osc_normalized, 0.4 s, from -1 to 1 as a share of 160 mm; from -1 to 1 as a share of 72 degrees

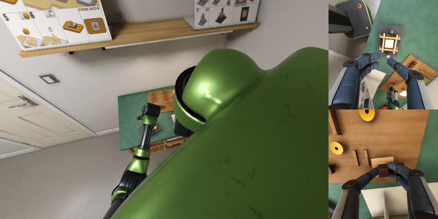R 349 -668 898, 0 0 -100, -67 -75 0, 17, tips 0 -17 145, 12 17 147, -12 17 146. L 374 -293 1082, -1 0 -100, 94 -33 -1, 16, tips 0 17 146, 12 -16 146, -12 -16 147. Base. Head -54 57. Camera 74 -61 1801, 32 -43 -84, -81 -59 0

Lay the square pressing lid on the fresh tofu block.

[0.001, 0.000, 0.094, 0.000, 0.000, 0.000, 0.96, 0.000, 0.000, 0.000, 0.000, 0.000, 0.000, 0.000, 0.000, 0.000, 0.000, 0.000, 0.000, 0.000, 0.000, 0.000, 0.73, 0.000, 0.000, 0.000, 0.000, 0.000, 0.000, 0.000, 0.000, 0.000, 0.000, 0.000, 0.000, 0.000, 0.000]
